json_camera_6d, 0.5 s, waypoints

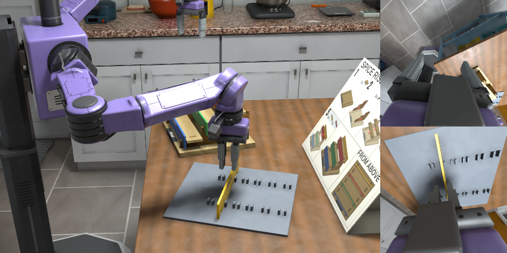R 98 95 1243, 3 91 42, 96 9 -26, 21. L 5 -365 1880, 3 91 42, 78 24 -58, 94. Base. Camera 689, -2 -91 -41
{"right": {"position": [0.098, 0.095, 1.243], "rotation": [0.272, -0.411, 0.870, 0.962, 0.090, -0.258], "gripper": 0.021}, "left": {"position": [0.005, -0.365, 1.880], "rotation": [0.626, -0.338, 0.703, 0.779, 0.243, -0.578], "gripper": 0.094}, "base": [0.000, 0.000, 0.000]}

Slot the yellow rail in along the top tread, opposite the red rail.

{"right": {"position": [0.099, 0.107, 1.230], "rotation": [0.279, -0.408, 0.869, 0.960, 0.091, -0.266], "gripper": 0.021}, "left": {"position": [0.005, -0.365, 1.881], "rotation": [0.626, -0.338, 0.703, 0.779, 0.243, -0.578], "gripper": 0.094}, "base": [0.000, 0.000, 0.000]}
